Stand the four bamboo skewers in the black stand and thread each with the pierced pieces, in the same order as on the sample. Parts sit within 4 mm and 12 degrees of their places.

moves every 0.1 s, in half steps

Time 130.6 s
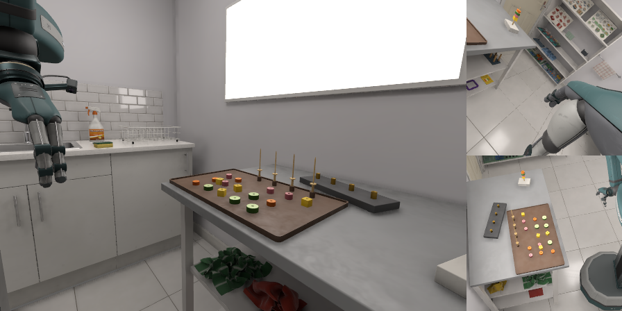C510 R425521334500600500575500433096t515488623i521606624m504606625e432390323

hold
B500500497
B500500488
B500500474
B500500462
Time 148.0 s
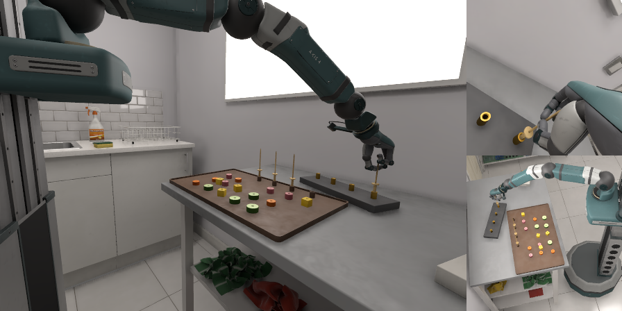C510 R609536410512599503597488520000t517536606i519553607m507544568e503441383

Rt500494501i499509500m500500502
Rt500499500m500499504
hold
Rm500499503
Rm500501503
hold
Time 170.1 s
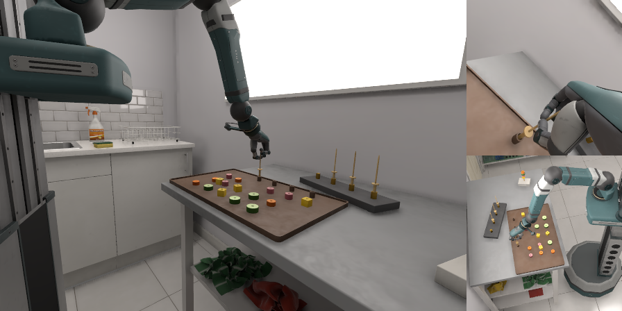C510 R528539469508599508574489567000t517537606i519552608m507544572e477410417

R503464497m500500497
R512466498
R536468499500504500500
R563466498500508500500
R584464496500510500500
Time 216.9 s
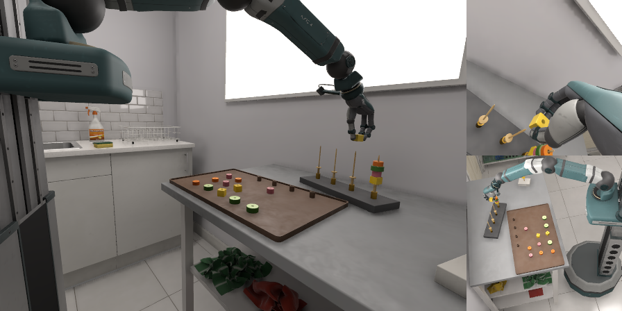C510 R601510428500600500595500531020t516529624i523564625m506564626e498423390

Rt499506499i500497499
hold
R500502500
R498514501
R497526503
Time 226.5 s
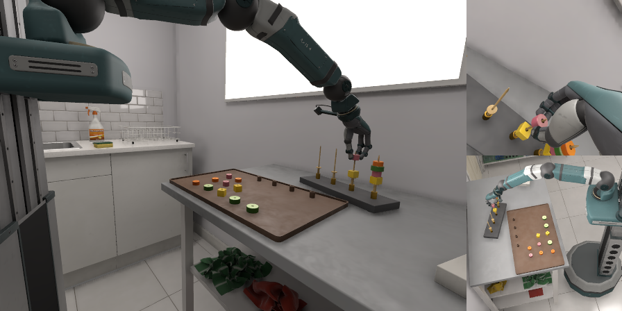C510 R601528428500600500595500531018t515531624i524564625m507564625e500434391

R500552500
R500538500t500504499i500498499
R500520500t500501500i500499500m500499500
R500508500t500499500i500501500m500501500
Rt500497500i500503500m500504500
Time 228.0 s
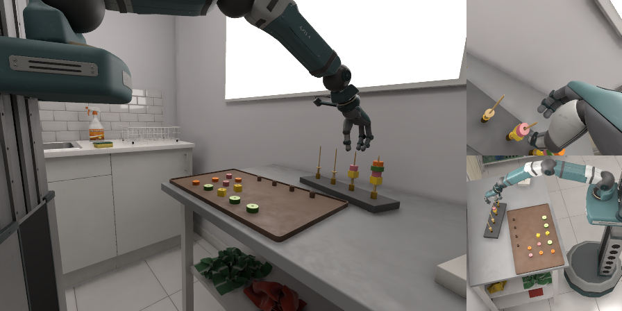C510 R599518428501600500595499531039t515520624i524573625m507574626e499426391

R446462475i500502500
R420482465500502503500
R405500457
R398516454500502503500
R398526454
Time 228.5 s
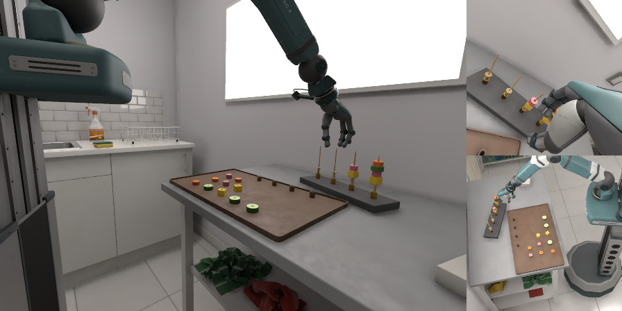C510 R576516417500600500596500530040t515519624i524574625m507575626e491403387

R401532455500502500500
R402536456500504500500
R402540456
R405542457500502503500
R405544457500504503500
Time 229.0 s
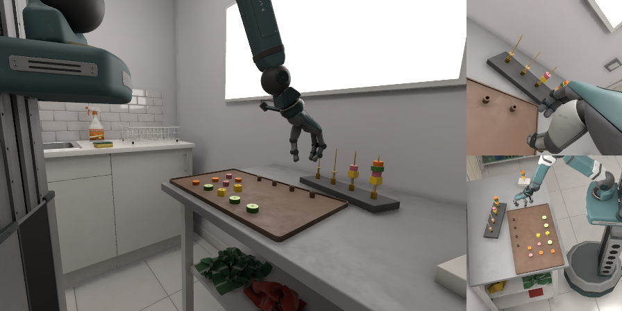C510 R550526406501600500596499527040t515519624i524574625m507575626e486395384

R405546457
R405548457498502501500
R408550457498504501500
R410552457
R416552460500504500500
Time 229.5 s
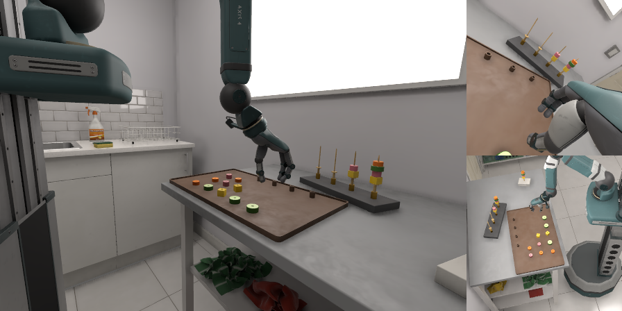C510 R524539394501600500597500524041t515519624i524574625m507575626e489398382

R422550465500504500500
R442540473501504502500
R462528482
R482514491
R495504497
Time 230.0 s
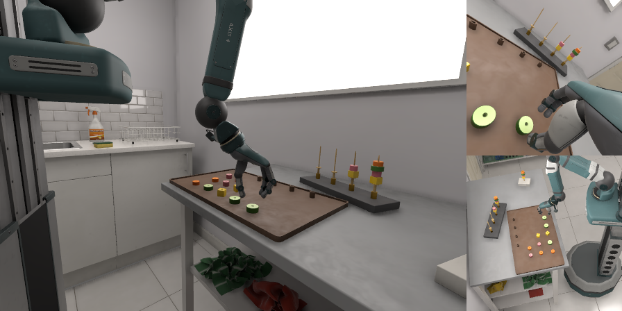C510 R513547389500600500598500521041t515519624i524574625m507575626e494407381

R499500498500500500500
hold
hold
R504510507500498500500
R504522515500496500500
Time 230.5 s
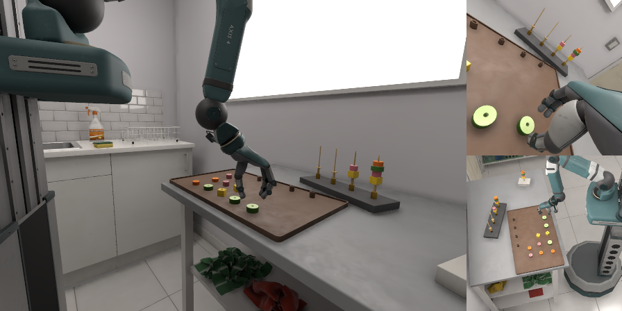C510 R513549390500600500597500522041t515519624i524574625m507575626e495408382

R503534513
R504540507500498500500t500505500i500495500m500494500
R500536503
R498528501i500495500m500494500
R500516500t500504500i500495500m500494500
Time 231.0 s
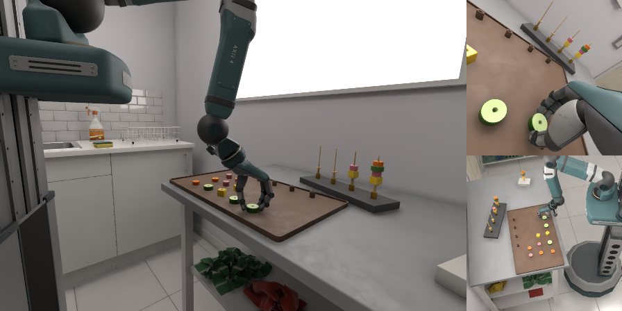C510 R514558392500600500597500524031t515524624i524569625m507569626e498417384

Ri500495500m500494500
Rt500499500i500495500m500500499
Rt500503500i500499500m500498499
Rt500507498i499499499m500497498
Ri499500499m500497499
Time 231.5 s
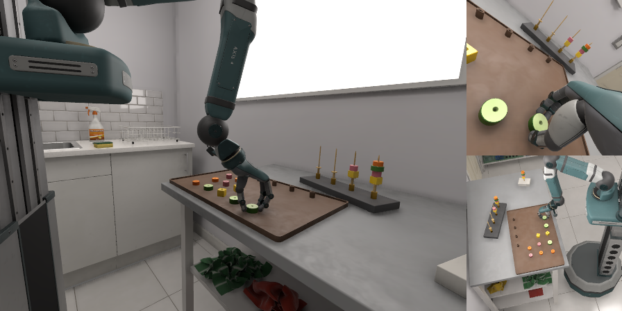C510 R513558392500600500597500524028t515524624i524567625m507566625e498418384

R500500500t500506499i499498500
R501490502i500497500m500497500
R504476502
R519468508
R538462515500498500500m499496499
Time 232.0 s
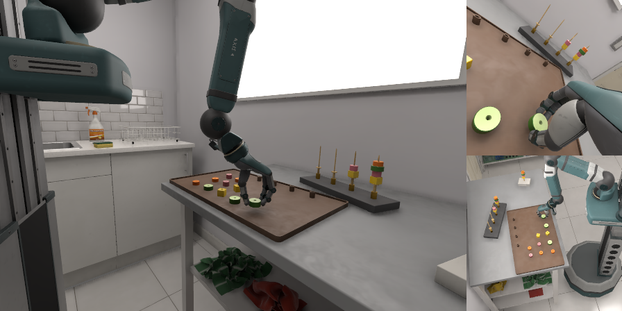C510 R516553393500600500597500524028t515524624i524567626m507566626e496413384

R559452524t500506499
R574444533500496500500
R584442537
R587442537500498500500
R590442537500498500500
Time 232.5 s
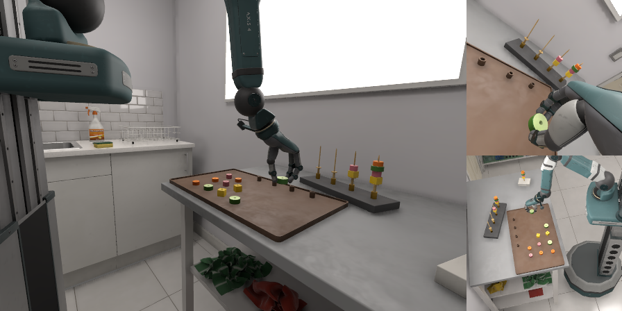C510 R537538402500600500596500526028t515524624i524567626m506566626e490401384

R590444537500496500500t500507499
R591446539
R591448539500498500500
R593450538i499497499
R593450538500498500500
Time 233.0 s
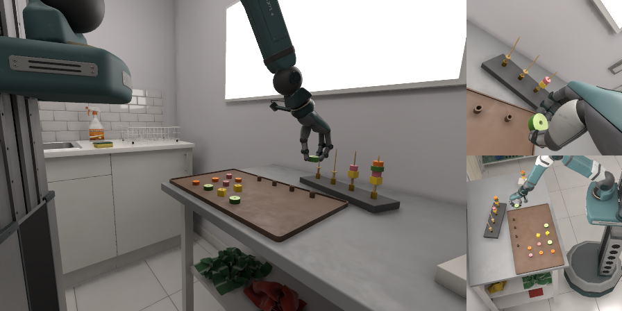C510 R562524412499600500596501529027t515524624i524567626m506566626e488398385

R594454539
R595456541500498497500
R595460541500498497500
R595464541
R593470540
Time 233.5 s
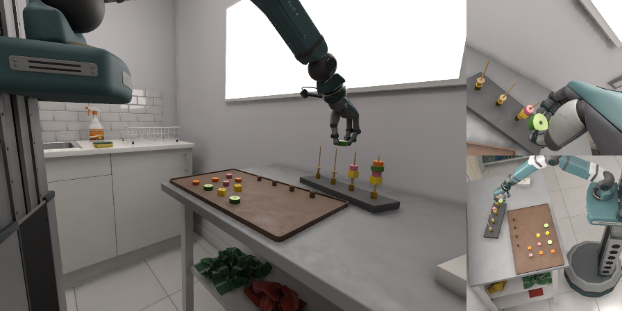C510 R588513422499600500595501530027t515524624i523567625m506566626e493408388

R587478537
R567488528500498497500
R545496517
R523500509
hold
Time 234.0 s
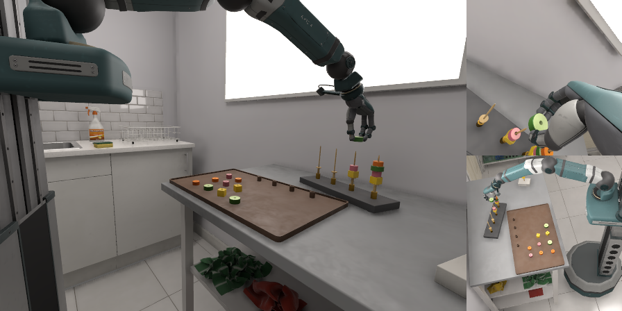C510 R601511428500600500595500531027t515524624i523567625m506566626e498423390

R500500500
hold
hold
hold
R500516503
R501532504
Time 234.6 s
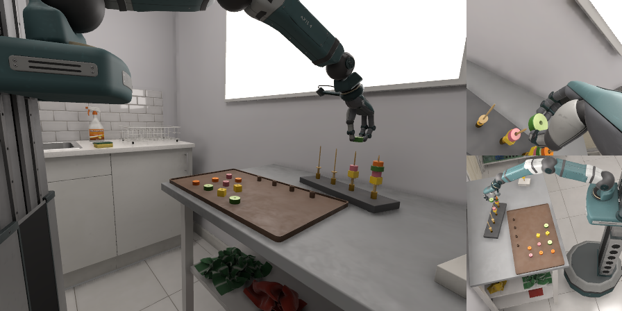C510 R601512428500600500595500531027t515524624i523567625m506566626e498424390

R501536504
R501530502
R499526498
R499524498
R500532500
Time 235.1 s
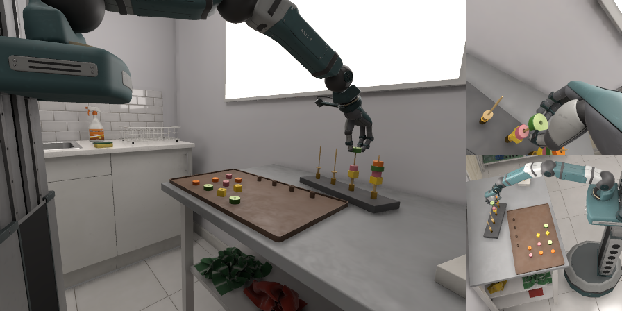C510 R601520428500600500595500531027t515524624i523567625m506566626e499430391

R501542502
R500548500
R502540499t500505499
R500526500t500502500i500499500m500499500
R500510500t500499500i500501500m500501500
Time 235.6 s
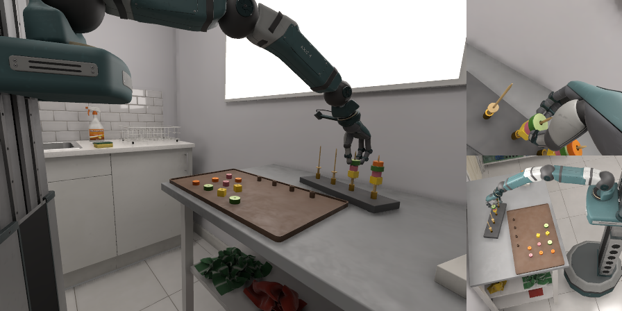C510 R601531429500600500595500531028t515524625i524567625m506566626e500438391

Rt500497500i500504500m500503500
Rt500495500i500505500m500505500
Rt500495500i500506500m500508500
Rt500498500m500506499
Ri500502500m500503499
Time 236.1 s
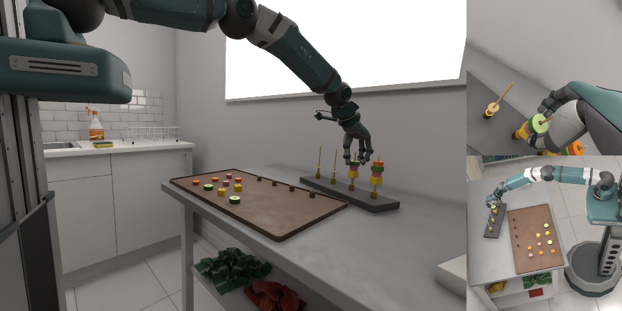C510 R601531429500600500595500531040t515519625i524573626m506574626e500439391

R500496500t500501500
R500482500
R499464498m500499500
R497442500
R491432502t500501500i500499500
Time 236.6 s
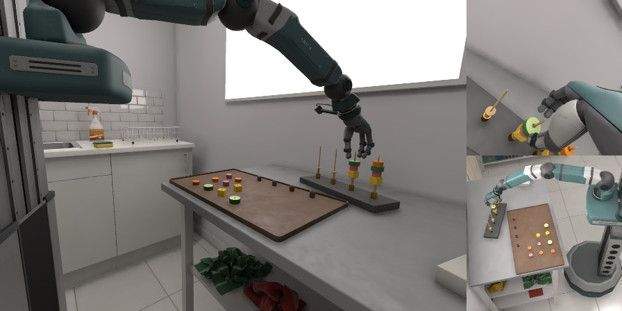C510 R601524428500600500595500531040t515520625i524574626m506574625e499432391

R472440510500498500500t500505499i500497499m500499499
R448458519498494501500t500501500i500499500m501500500
R422480528498492501500t500504499i500498500m500498500
R403498533498490501500t500506499i500498500m500497500
R395512537500488500500t500499500i501500500m500501500
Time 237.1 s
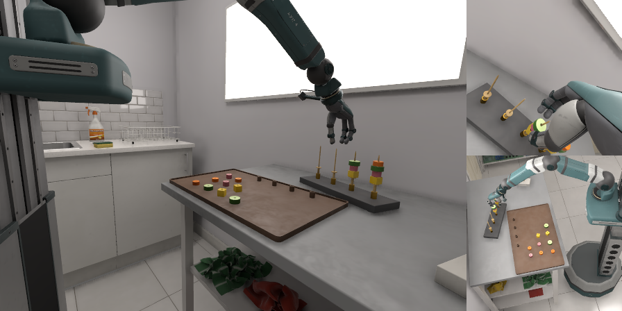C510 R585515434501600500593499537033t515524624i524571625m506572625e492411393

R394522538501488502500t500502500i500498500m500499500
R394528538500488503500t500497500i500500501
R397532538500486503500t500499500i500499500
R398534537498486501500
R400538536498486501500
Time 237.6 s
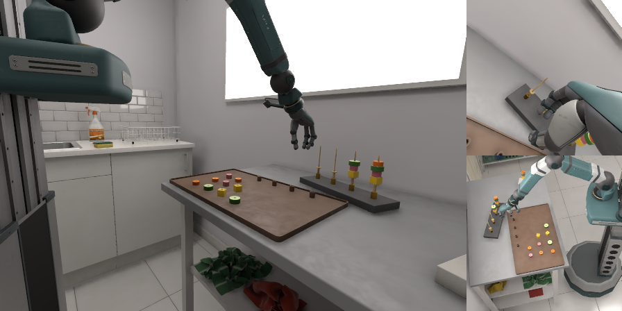C510 R557522443500600500588500548032t515523624i524570625m506571625e484401400

R398540537501486502500i500501500
R398544537501486502500
R401544537500484500500
R401546537498482501500
R400550536498482501500
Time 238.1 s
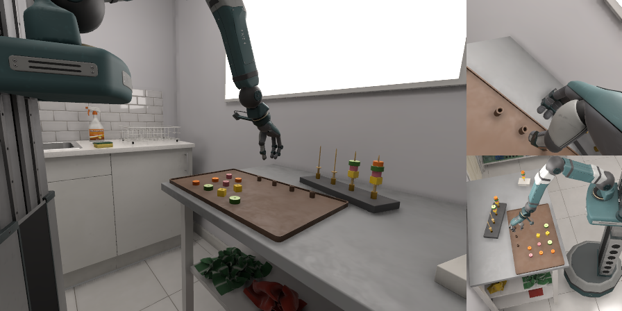C510 R531534453500600500580500560033t515523624i524571625m506571625e479402409

R404550535501484502500
R410550532501484502500
R420546529500484500500
R441536523500488500500
R459526516500492500500
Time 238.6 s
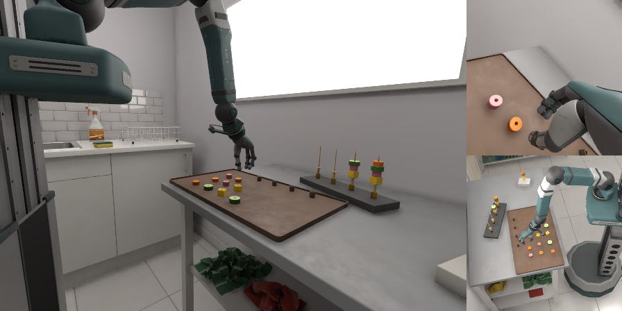C510 R509546460500600500570500571033t515523624i524571625m506571625e474409420

R478512508
hold
hold
R500502503
R496510508500498500500
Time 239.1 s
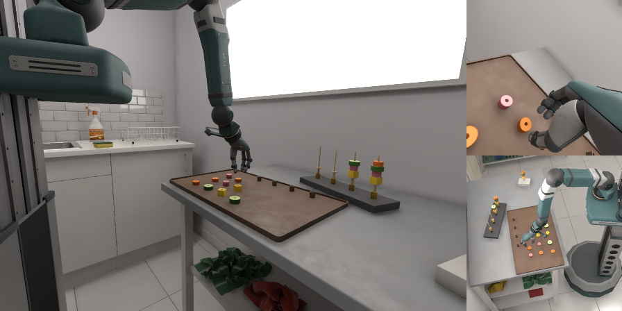C510 R507548461500600500569500572033t515523624i524571625m506571625e473410421

R493520514
R495532512500498500500
R496540508t500503500i500495500m500496500
R497536503
R498526501500500500500t500503500i500495500m500496500
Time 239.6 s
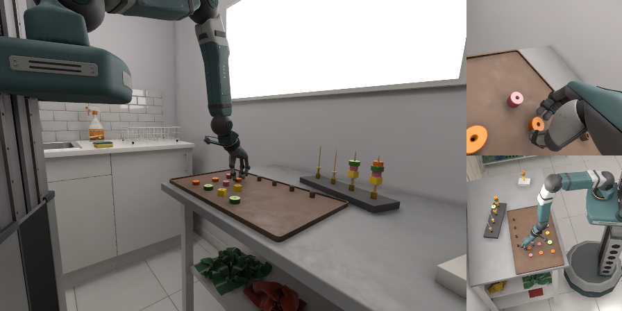C510 R505556464500600500568500573027t515525624i524567625m506568625e474418424

R500514500t500503501i500495500m500496501
R500506500i500495500m500496501
Rt500504500i500495500m500495500
Rt500502499i500499499m500499499
Rt500506498i499498499m500498498
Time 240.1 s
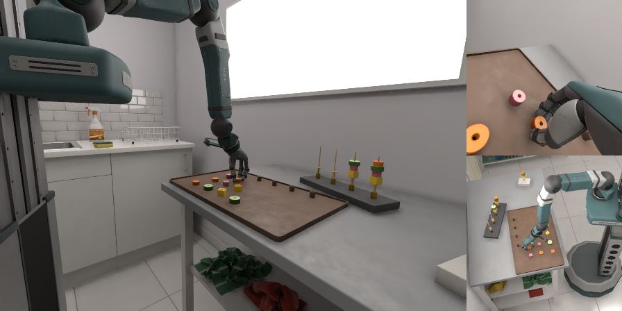C510 R505558464500600500568500573022t515527625i524563625m506564626e475419425

Rt501508498i499498499m500497498
R502498499m500497499
R502488499
R503478497t500506499i500497499
R516472494500504500500
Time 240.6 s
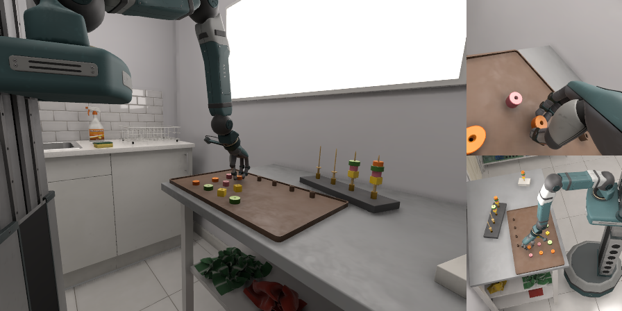C510 R506555463500600500568500573021t515528624i524563625m506564625e474417424

R534468488500508500500
R556458480500512500500
R572452472500514500500
R583448468500516500500
R589448466500516500500
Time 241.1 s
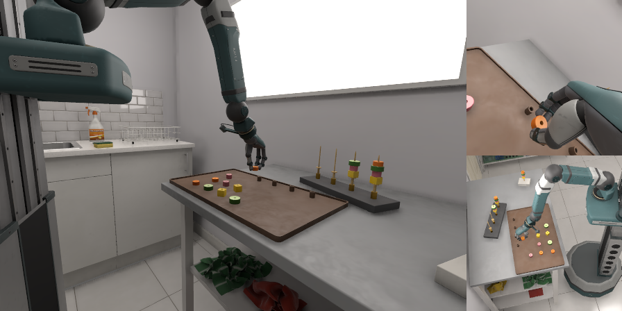C510 R523543457500600500577500564021t515528624i524563625m506564625e478409416

R591450466500516500500
R592450464500516500500
R593450462500516500500
R592454464500514500500
R593456465500514500500
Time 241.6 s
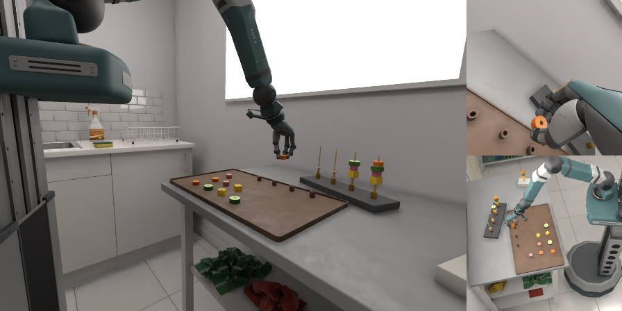C510 R548530448500600500585500552021t515528624i524563625m506564625e483404405

R595456464500514500500
R596456463499514498500
R595458461499512498500
R593460462499512498500
R595464464502512499500
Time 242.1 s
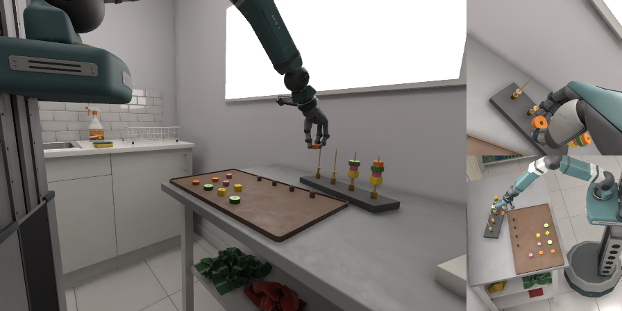C510 R573518439499600500591501541021t515528624i524563625m506564625e488406397

R598468461502512499500
R598470461500512500500
R592476464500510500500
R584484467500508497500
R564492474500506497500
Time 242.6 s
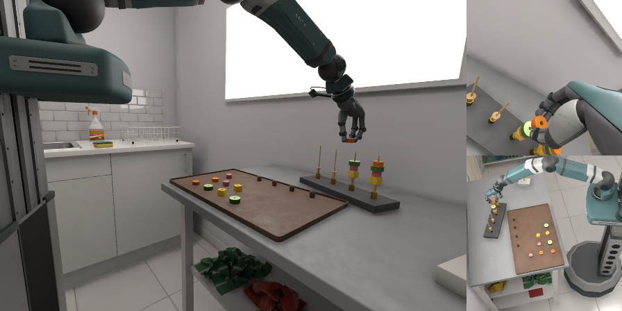C510 R597512430499600500595501532021t515528624i524563625m506564625e496418392

R543498483
R522500489500502500500
hold
hold
R500500500500500497500
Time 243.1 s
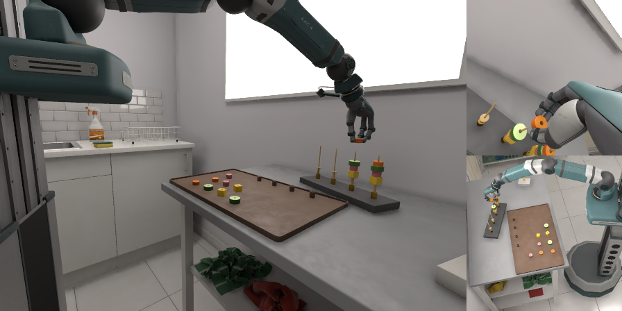C510 R601512428499600500595501531021t515528624i524563625m506564625e498424390

hold
hold
R498512504
R497524505
R498528504500500500500
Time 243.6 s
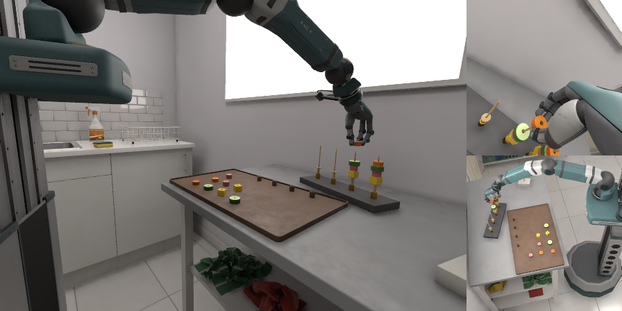C510 R601516429500600500595500531021t515528624i524563625m506564625e498426391

R498526501
R500522500
R500520500
R500524500
R500528500
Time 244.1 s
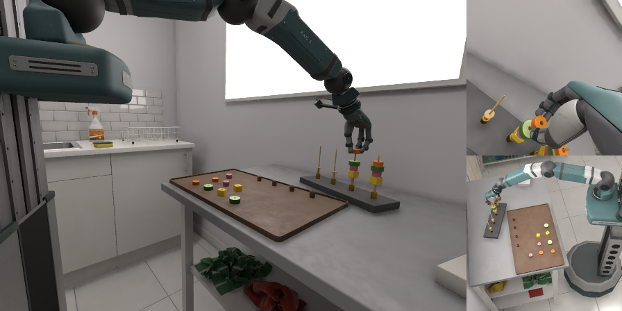C510 R601522429500600500595500531021t515528624i524563625m506564625e499430391

R500530500t502506498
R500530500t501505499
R500518500t500502500i500499500m500499500
R500508500t499499500i500501500m500501500
Rt499497500i500503500m500504500
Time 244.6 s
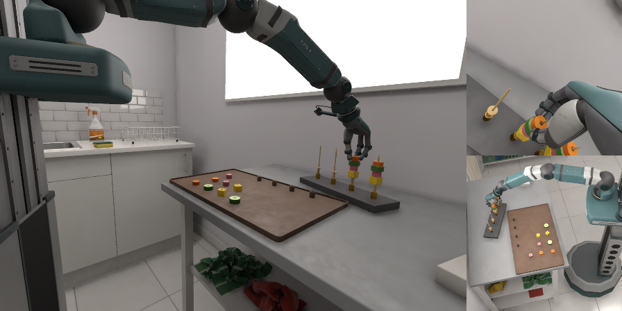C510 R601527429500600500595500531023t515527624i524563625m506565625e500435391

Rt500495500i500505500m500505500
hold
Rt500498500i500504500
R500498500m500501500
R500486500
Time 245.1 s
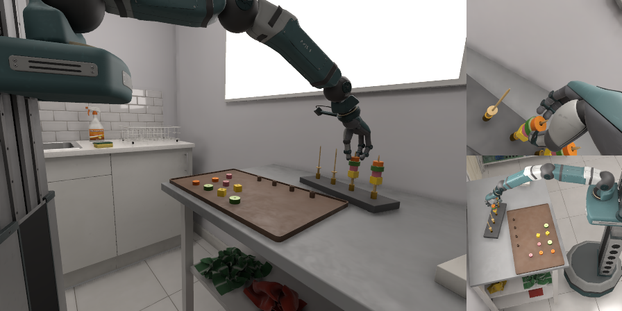C510 R601527429500600500595500531032t515523624i524569625m506570625e500435391

R497470500i499501500
R494452499
R487446500t500498500i500503500m500503500
R464456501
R439474501501498502500
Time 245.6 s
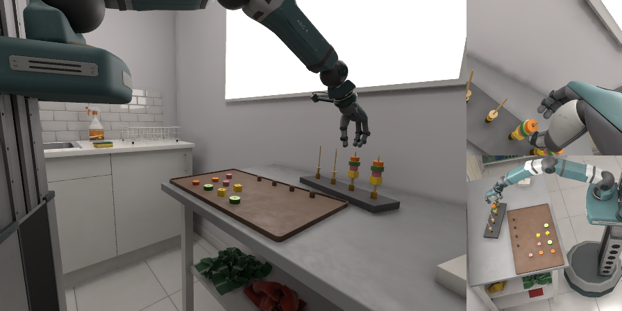C510 R596516429500600501595499532036t515522624i524572625m506572625e497422391

R416492502
R403508502501498502500
R399522503501496502500
R399528503503496503500
R399532503
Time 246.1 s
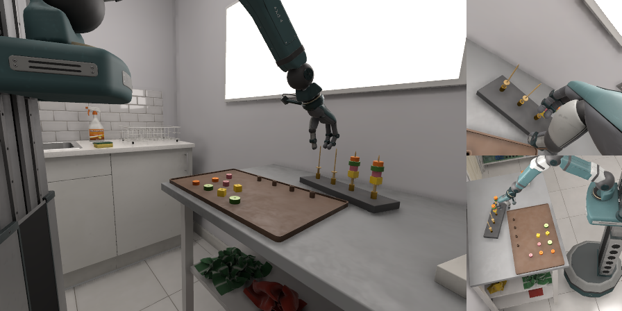C510 R570519429500600503594499534037t515521624i524572625m506573625e489403392

R400534504503496503500
R402536503501494502500
R402538503500494503500
R403538505500494503500
R403540505501494502500
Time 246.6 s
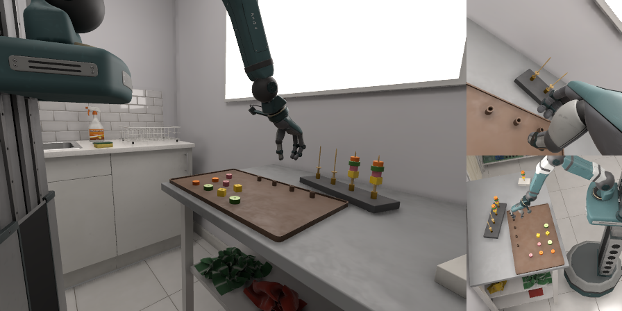C510 R543529430499600504592500539037t515521624i524572625m506573625e484398396

R403542505501494502500
R402542503501492502500
R403542505501492502500
R403542505501490502500
R410538504501490502500
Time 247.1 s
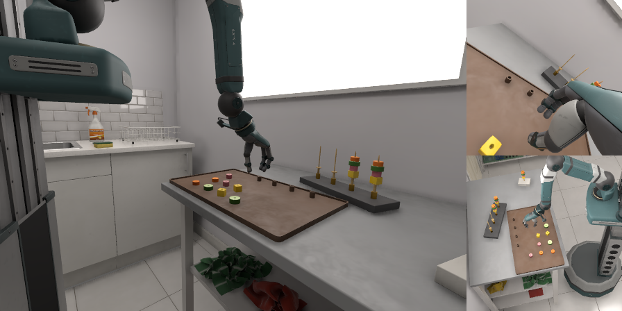C510 R517541431498600505589499546037t515521624i524572625m506573625e482401403

R419534505501490502500
R439524504501492502500
R457516501498494501500
R478508502
hold
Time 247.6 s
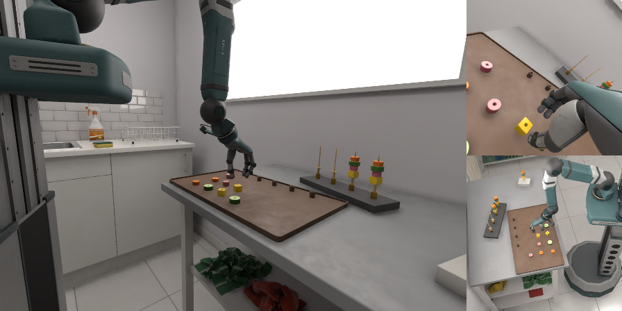C510 R505545431497600505586500551037t515521624i524572625m506573625e481405408

R498500501500500500500
hold
R500502503
R499512508500498500500
R499526514
R499538511500498500500
R499544506t500506500i500496500m500495500
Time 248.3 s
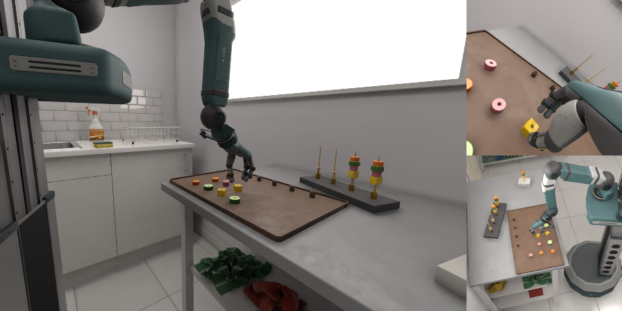C510 R505550433497600505585500552037t515521624i524572625m506573625e482410411

R498538501
R498530501i500496500m500495500
R500518500t500504500i500496500m500495500
Rt500504500i500496500m500495500
Rt500504500i500496500m500495500
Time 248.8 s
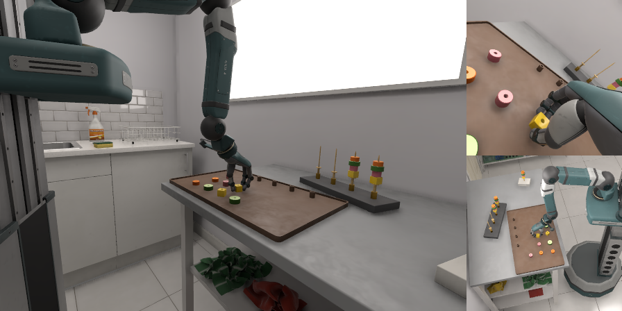C510 R505557434497600505585500553023t515528624i524567625m506565626e484417413

Rt500499500i500498500m500494500
Rt500502499m500499499
Rt501506498i499498499m500498498
R500498500t501508498
R500488500m500498499
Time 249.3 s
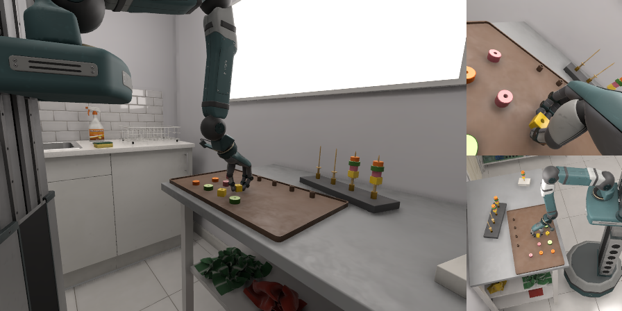C510 R505557433497600505585500553021t515529624i524565625m506563625e484417413

R503478500t500505499
R518470503500502500500i500497499
R535464505500504500500
R558454507500506500500
R576446510500508500500
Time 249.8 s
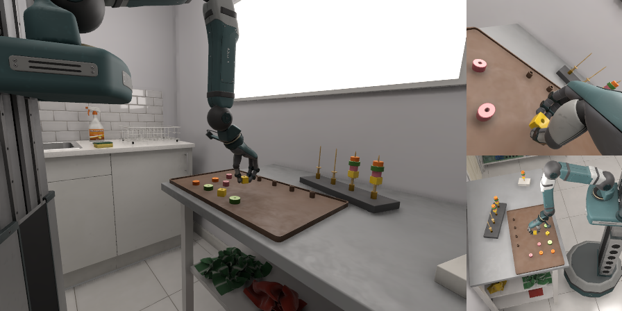C510 R512548435497600505587500550021t515529624i524565625m506564625e483408409

R587442511500508500500
R591442513500508500500
R593442512500508500500
R593444512500508500500
R594446511500508500500
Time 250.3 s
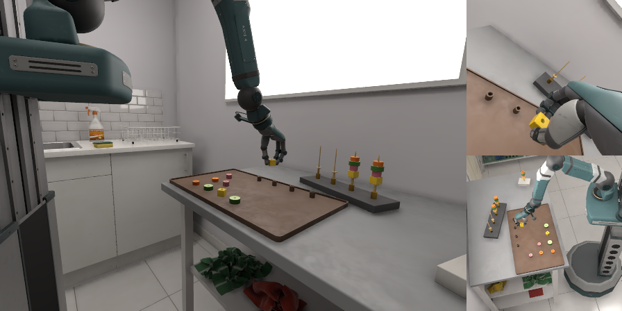C510 R536533438497600505590500543021t515529624i524565625m506564625e482400402

R596448509500508500500
R597450511500506500500
R598450513500506497500
R598452513500506497500
R598456513500506500500
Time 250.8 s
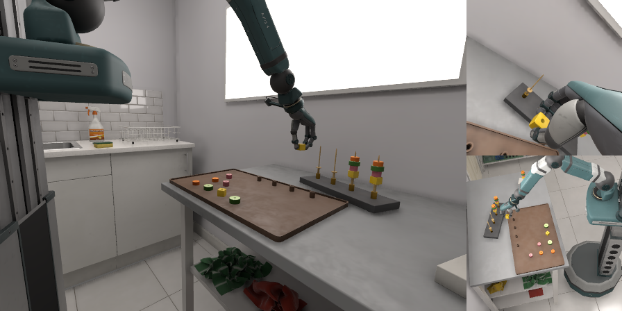C510 R562520442497600506593500537021t515529624i524565625m506564625e485402398

R598460513500506500500
R601464513
R597470511500504497500
R589480510500504497500
R569490508502504499500
